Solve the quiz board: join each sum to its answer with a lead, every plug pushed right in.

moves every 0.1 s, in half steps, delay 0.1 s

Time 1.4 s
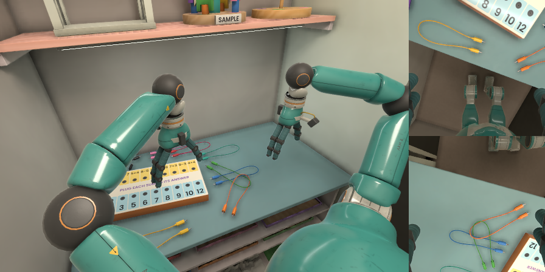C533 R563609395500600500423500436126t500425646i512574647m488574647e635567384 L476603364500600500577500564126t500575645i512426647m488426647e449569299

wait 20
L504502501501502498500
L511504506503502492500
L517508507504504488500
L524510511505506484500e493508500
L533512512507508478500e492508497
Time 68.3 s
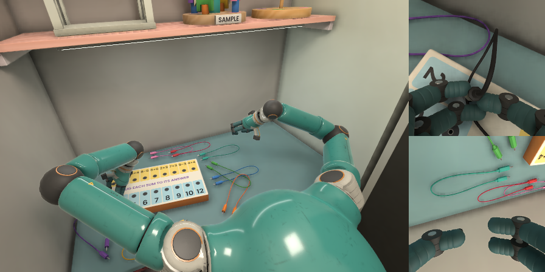C533 R533633459455572553411473462022t500480629i512519631m488519631e627624428 L397665397444581481441478578000t500509629i512486633m488502628e410593342

L501498503494500528500e520496538
L500494500495500519500
L500490500
L500492500
hold
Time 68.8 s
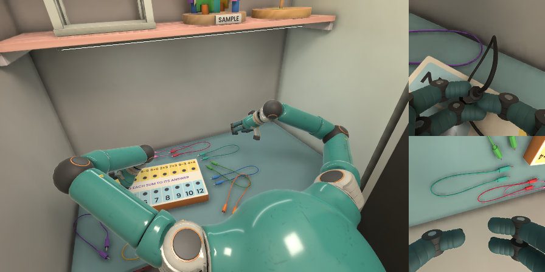C533 R533633459455572553411473462022t500480629i512519631m488519631e626624428 L397664398431569477446473579000t500508629i512486633m488502628e414592348

hold
hold
hold
Lt500485491i500522485
hold
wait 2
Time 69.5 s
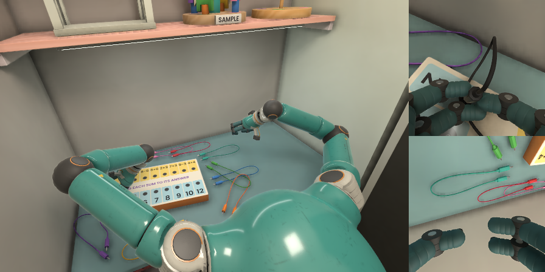C533 R533633459455572553411473462022t500480629i512519631m488519631e626624428 L397664398431569477446473579000t500508629i512486633m488502628e414592348

hold
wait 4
L503492499
L505486498
L508488490
L509494482
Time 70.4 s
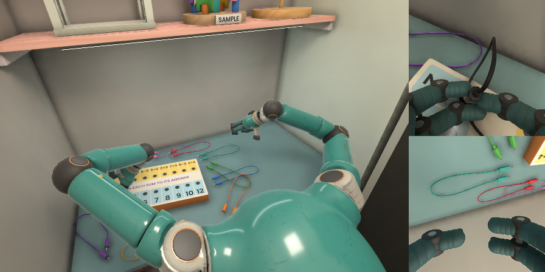C533 R533633459455572553411473462022t500480629i512519631m488519631e626624428 L397662397431569477446473579000t500508629i512486633m488502628e414591348

L511500477
L511504478
L505510487
L500514496t500486491i500523484m500507494
L498510499500500500500
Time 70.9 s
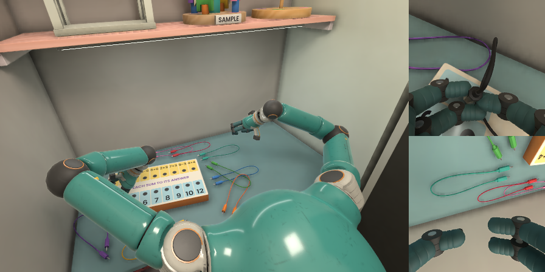C533 R533633459455572553412473462022t500480629i512519631m488519631e626624428 L400662392431569477446473579000t500508629i512486632m488503628e412591345

L500504500
hold
hold
hold
hold
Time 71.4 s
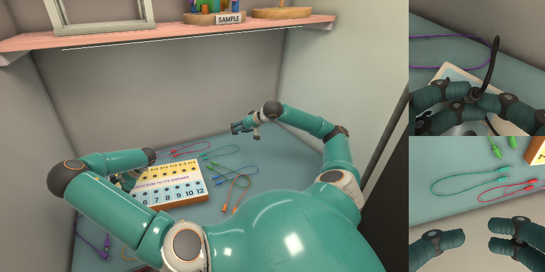C533 R533633459455572553411473462022t500480629i512519631m488519631e626624428 L400664392431569477446473579000t500508629i512487632m488503628e412592345

hold
hold
L492502514
L485502528
L482502536
L482502536
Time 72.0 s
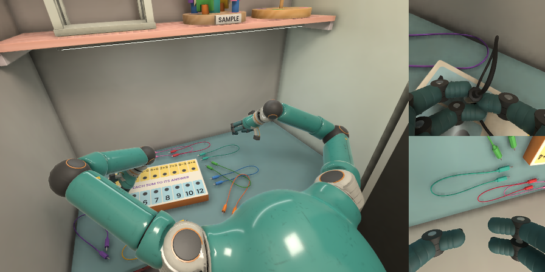C533 R533633459455572553412473462022t500480629i512519631m488519631e626624428 L399664394431569477446473579000t500508629i512487632m488503628e413592347

L482502536
L484500537e513500522
L482500534
L484502530
L495502507
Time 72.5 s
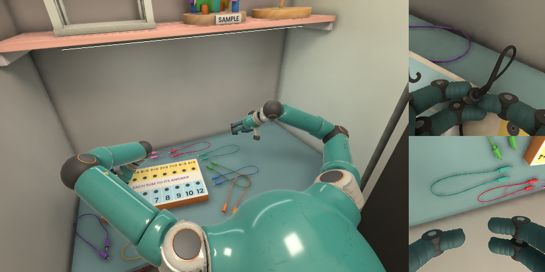C533 R533633459455572553411473462022t500480629i512519631m488519631e626624428 L393664405431569477446473579000t500508629i512487632m488503628e416593353

L509500482t500487493i500522485
L516500470
L517500468
L516500470
L515500474i500523484
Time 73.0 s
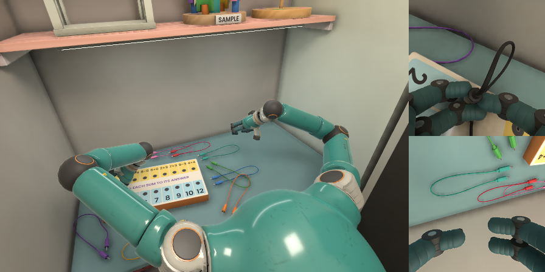C533 R533633459455572553412473462022t500480629i512519631m488519631e626624428 L395664401431569477446472580000t500508629i512487632m488503628e414593350

L509500482
hold
hold
hold
hold
hold
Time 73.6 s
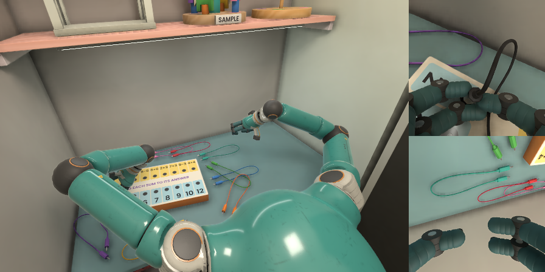C533 R533633459455572553411473462022t500480629i512519631m488519631e626624428 L397664397431569477446472579000t500508629i512487632m488503628e413592348

L509502495
L517502489
L514502491
hold
hold
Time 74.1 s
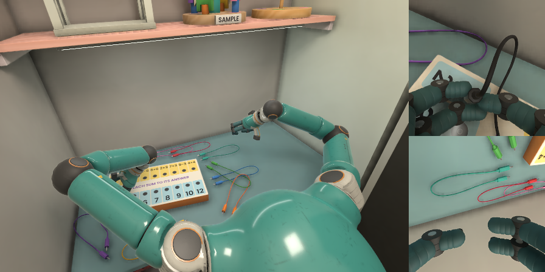C533 R533633459455572553412473462022t500480629i512519631m488519631e626624428 L400664396431569477446472580000t500508629i512487632m488503628e413592348

hold
hold
L500504500
L498506499
L498508499
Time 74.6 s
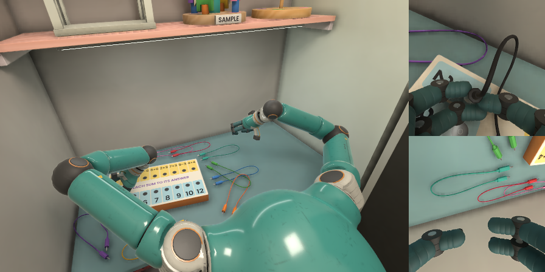C533 R533633459455572553412473462022t500480629i512519631m488519631e626624428 L400664396431569477446472579000t500508629i512487632m488503628e413592348

L497510501
L496512500
L496516500
hold
hold
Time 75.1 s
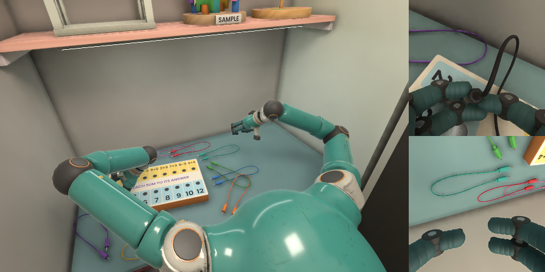C533 R533633459455572553412473462022t500480629i512519631m488519631e626624428 L400664396431569477446472579000t500508629i512487632m488503628e413593348

hold
hold
L498502499e503492499
L498490499
L493490502501500492500
L487492501500500483500t500487494i500523483
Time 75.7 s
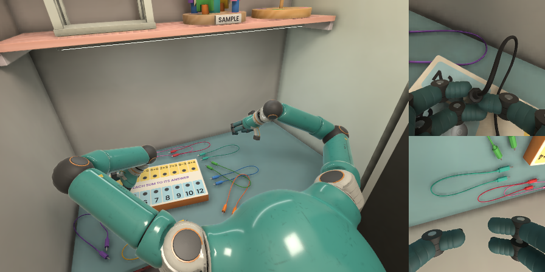C533 R533633459455572553411473462022t500480629i512519631m488519631e626624428 L399663396431569477446473580000t500508629i512487632m488503628e414591348

L482496502499500480500
L483498504498500482500
L490500503500500489500
L497500501500500496500
hold
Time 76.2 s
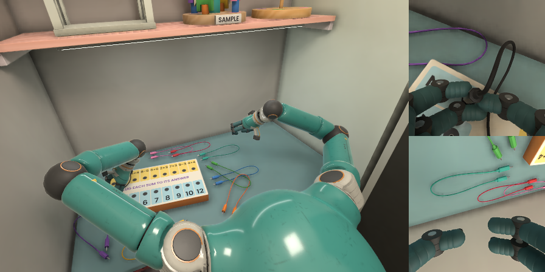C533 R533633459455572553412473462022t500480629i512519631m488519631e626624428 L396663397442578477442481580000t500509629i512487632m488503628e411591343

hold
L499504504
L497510507
L498510506
L501508503
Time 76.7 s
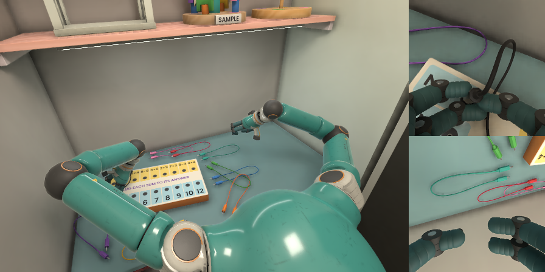C533 R533633459455572553411473462022t500480629i512519631m488519631e626624428 L396664397443578476442482580000t500509629i512487632m488503628e412592344

L502506501
L500506500
L500506500
hold
hold
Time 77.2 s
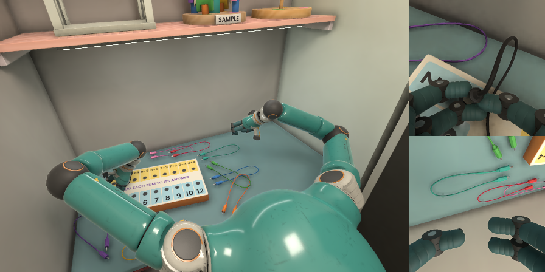C533 R533633459455572553412473462022t500480629i512519631m488519631e626624428 L396665398442578476442482580000t500509629i512487632m488503628e412593345

hold
L501500498501500498500
L501500498501500496500
L501502498502500494500
L501504498504500491500
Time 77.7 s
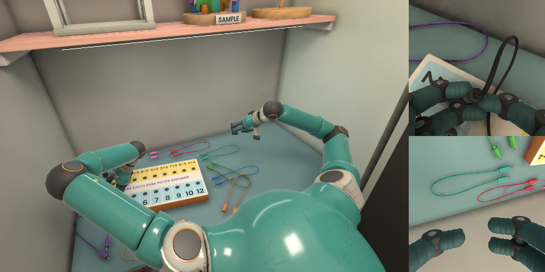C533 R533633459455572553412473462022t500480629i512519631m488519631e626624428 L396665398444579477442482580000t500509629i512487632m488503628e411593344

L501506496504500489500
L501506496503500488500
L501506498503500488500
L501506498502500490500
hold
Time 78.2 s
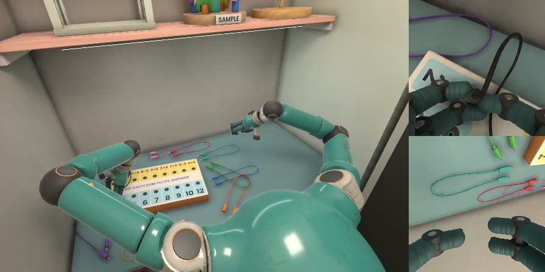C533 R533633459455572553412473462022t500480629i512519631m488519631e626624428 L396666397450584479441485579000t500509629i512487632m488503628e410593340

hold
L503504499500500504500
L503506499501500509500
L503512499t500487495i500523482
L503520499499500502500
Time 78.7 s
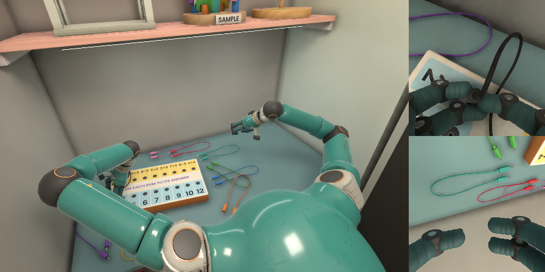C533 R533633459455572553411473462022t500480629i512519631m488519631e626624428 L396667397450584481441483579000t500509629i512487632m488503628e409593340

L501522498
L501522498
Lt500484489i500519491
Lt500487492i500514494m500504496
L500514500t500495498i500505499m500501499
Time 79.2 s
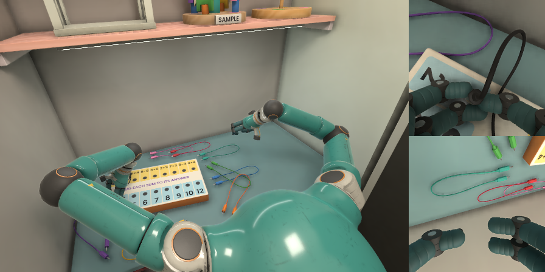C533 R533633458455572553412473462022t500480629i512519631m488519631e626624428 L396668397449584481441482579000t500509629i512487631m488503628e409594341

L500508500t500501500i500500501m500499500
L500502500t500502501i500499500m500498501
L500494500t500504500i500498499m500496500
L500482500t500505501i500497499m500495500e503488497
L501474498500500504500t500512502i500489499m500479502e505484498
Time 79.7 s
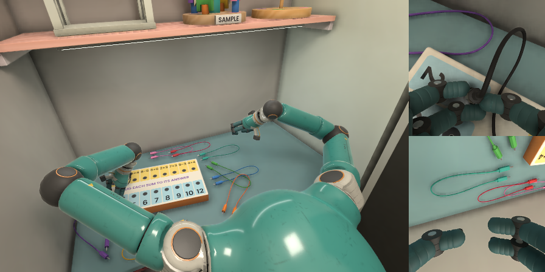C533 R533633459455572553411473462022t500480629i512519631m488519631e626624428 L397668397450584480441483579000t500511629i512485632m488502628e409594341

L504476495496500520500t500517500i500483499m500475502
L507480492492500538500t500513500i500488500m500479502
L510484491490500543500t500507499i500496499m500484501
L510484491490500541500i500501500m500492501
L507490494494502528500i500502500m500497501
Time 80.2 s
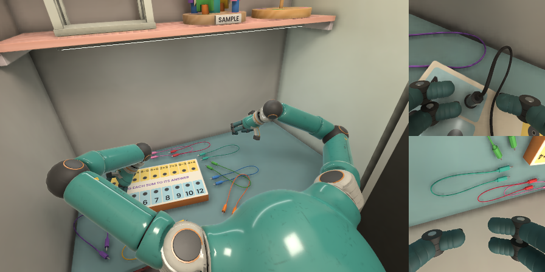C533 R533633459455572553411473462022t500480629i512519631m488519631e626624428 L397662395432570477446474580039t500528630i512470631m488475630e413591346

L501498496498500510500
hold
L500500500
L502498501
L509486504
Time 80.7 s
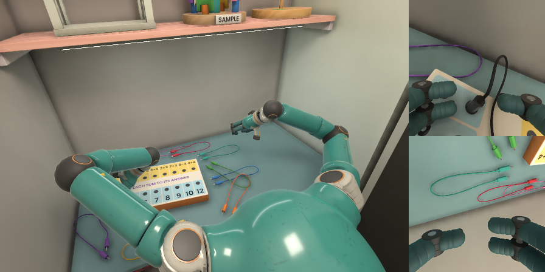C533 R533633459455572553412473462022t500480629i512519631m488519631e626624428 L398660394424560475449470581040t500529629i512472631m488472631e414591349

L521468506
L538444513e518470509
L549426517e525462512
L555416519e530462516
L554414517t500495500i500504500m500505500e530462512
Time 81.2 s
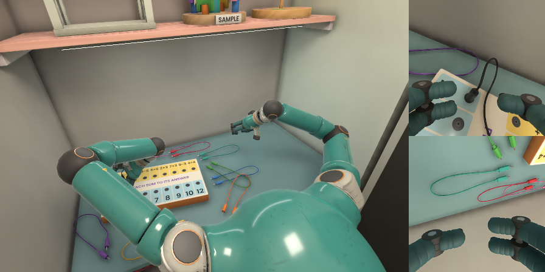C533 R533633459455572553411473462022t500480629i512519631m488519631e626624428 L406649397424560475450470581040t500529629i512472631m488472631e418585351

L542412512t500494500i500505500e528458505
L531412510i500505500m500505500e533450498
L515430506i500505500m500505500e530454495
L506450502i500505500e519468490
L500476500t500498500e507486494
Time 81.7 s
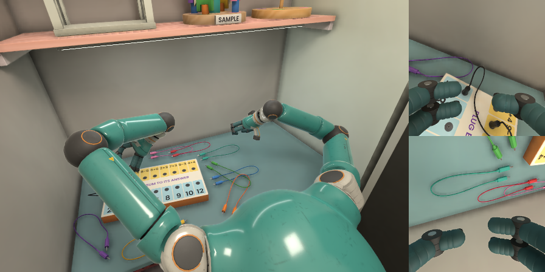C533 R533633459455572553411473462022t500480629i512519631m488519631e626624428 L416626400424560475450470581029t500524629i512477631m488478631e426573351

Lt500497500e503496499
Lt500498499i500503499m500504499
Lt500498500i500501500m500501500
Lt500498499i500502499m500503499 B499499501
Lt500500501i500499500m500499500 B498495507
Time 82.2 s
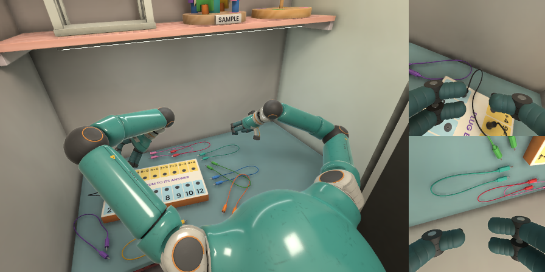C533 R533633459455572553412473462022t500480629i512519631m488519631e626624428 L416623400424560475449470581022t500521629i512482630m488482631e427572350

B496488517
B494480528
B492474536
B491471540
B491471540
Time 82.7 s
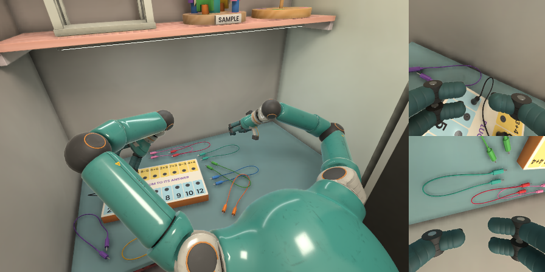C533 R530633458451572550415473455022t500480629i512519631m488519631e625624434 L417623391426560469443470577022t500520630i512481630m488481631e433572342

B492474535
B494480527
B497488516
hold
hold
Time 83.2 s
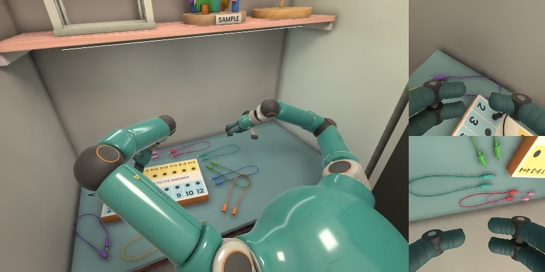C533 R526633457446572544421473446022t500480629i512519631m488519631e623624445 L422623377430560461435470570022t500520630i512481630m488481631e443572330

hold
hold
hold
hold
hold
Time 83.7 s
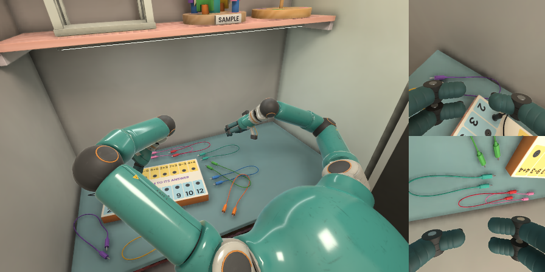C533 R525633457446572544420473446022t500480629i512519631m488519631e623624444 L422623377430560461435470570022t500520630i512481630m488481631e442572330

L498500499508492503500
L498500496518482505500
L494500494532470509500
L494500491542458512500
L492500490546450513500
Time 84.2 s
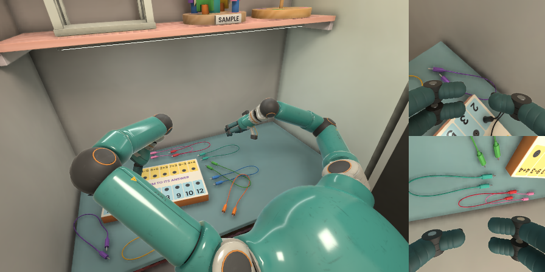C533 R525633457446572544421473446022t500480629i512519631m488519631e623624444 L421623376434564460426455550022t500520630i512481630m488481631e442572329

L492502490546448513500e494500484
L490504489544448514500e495498485
L491502487541448514500
L491502487540446516500
L489504488538444515500
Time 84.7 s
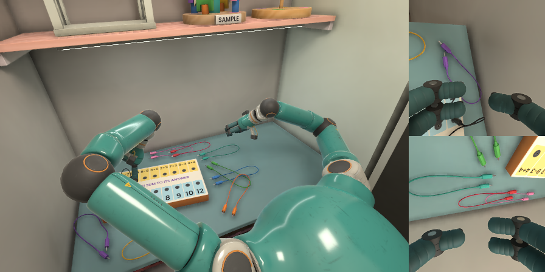C533 R525633457446572544421473446022t500480629i512519631m488519631e623624444 L419624373446573459424437488022t500520630i512481630m488481631e439573324

L489506488536444514500
L490506486535442515500e495502482
L491506487533442516500e496500483
L491506487533442516500e494504484
L490510486531440515500e492506483
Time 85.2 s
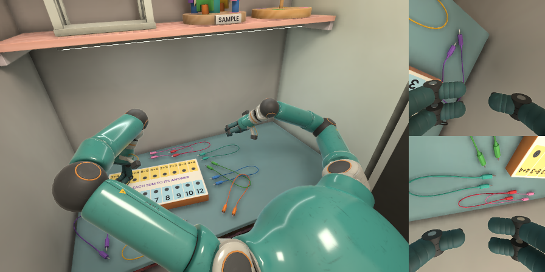C533 R525633457446572544421473446022t500480629i512519631m488519631e623624444 L417626369458580458455441433022t500520630i512481630m488481631e437574320

L490510486529438514500e492506486
L489510488528438516500
L489512488525438516500e485520486
L490512486524438515500
L490514486522436514500
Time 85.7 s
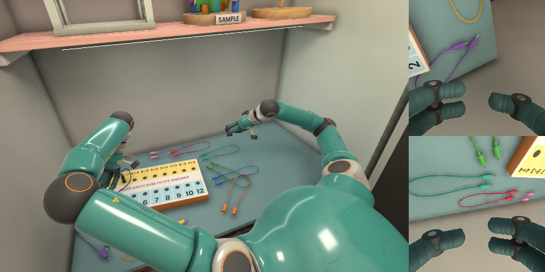C533 R525633457446572544421473446022t500480629i512519631m488519631e623624444 L414629366471586459512460409022t500520630i512481630m488481631e435577316

L491516487519436515500
L490518486516434515500
L490518486515434514500
L490520486515434514500e496506488
L490522486514434516500e496504488
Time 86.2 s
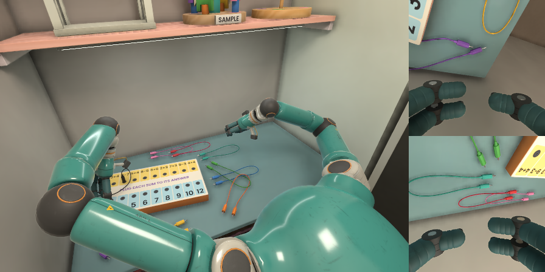C533 R525633457446572544421473446022t500480629i512519631m488519631e623624444 L412633362485590459568480430022t500520630i512481630m488481631e432581313

L491524487512434515500e490514489
L490528489509432513500e488524490
L489532488506432513500
L491536487503432514500
L491538487503432514500
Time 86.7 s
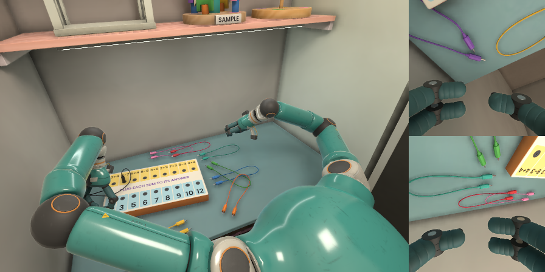C533 R525633457446572544421473446022t500480629i512519631m488519631e623624444 L409641359498592461599495484022t500520630i512481630m488481631e430585310

L490546489501432513500
L490554489500432512500e494514494
L492566490498434511500e495514497
L494576491497438512500
L496570495497460508500
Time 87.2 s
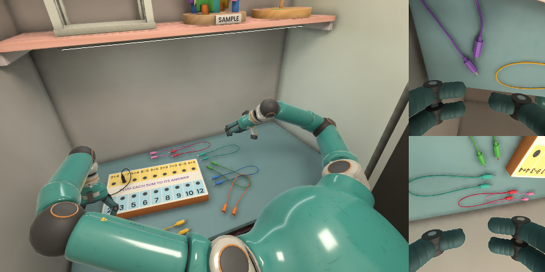C533 R525633457446572544421473446022t500480629i512519631m488519631e623624444 L407657356513593464588506547022t500520630i512481630m488481631e428589309

L499552497499484502500
L500528500
L500510500
hold
hold
hold
